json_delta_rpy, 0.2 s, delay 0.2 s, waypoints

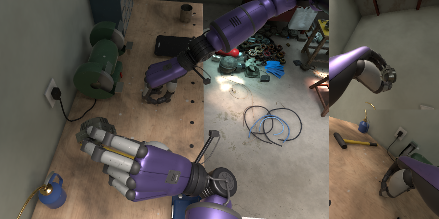R 655 -586 3, 12 9 -99, 96 23 14, 0, tips 28 70 195, 32 94 198, 11 77 114, -17 73 102, -38 71 93. L 755 -165 389, 92 -38 -11, -31 -49 -81, 70, tips 24 -32 218, 42 -130 219, 10 -126 219, -18 -75 98, -39 -73 89. Camera 588 148 981, 2 -58 -81, -100 -8 3

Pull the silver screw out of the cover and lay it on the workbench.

{"right": {"position": {"x": -0.4, "y": 0.0, "z": 1.2}, "rotation": {"roll": 0.0, "pitch": 0.3, "yaw": 0.1}, "thumb": {"thumb_x": 1.0, "thumb_y": 5.0, "thumb_z": -1.9}, "index": {"index_x": 1.0, "index_y": -4.0, "index_z": -2.0}, "middle": {"middle_x": 0.0, "middle_y": 1.0, "middle_z": -3.0}, "ring": {"ring_x": -0.2, "ring_y": 2.3, "ring_z": -3.5}, "little": {"little_x": 0.0, "little_y": 1.0, "little_z": -2.0}}, "left": {"position": {"x": 0.0, "y": -0.5, "z": 0.5}, "rotation": {"roll": -0.5, "pitch": 0.3, "yaw": 0.0}, "grip": 0.33, "thumb": {"thumb_x": 6.3, "thumb_y": -50.9, "thumb_z": -13.9}, "index": {"index_x": -3.3, "index_y": 27.0, "index_z": -5.7}, "middle": {"middle_x": 0.3, "middle_y": 20.5, "middle_z": -6.1}, "ring": {"ring_x": -0.6, "ring_y": -0.8, "ring_z": 0.1}, "little": {"little_x": 1.3, "little_y": 0.7, "little_z": 0.4}}}
